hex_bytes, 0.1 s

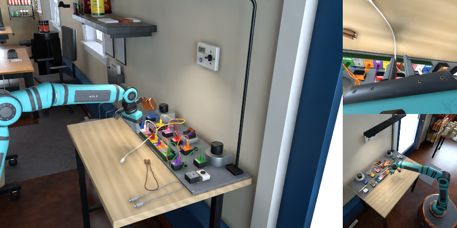R -174 694 1463, 15 97 19, -78 0 63, 21. Camera 802, 1 38 93, 100 -2 0

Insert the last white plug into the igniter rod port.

8737B47FE8018F4782CEF
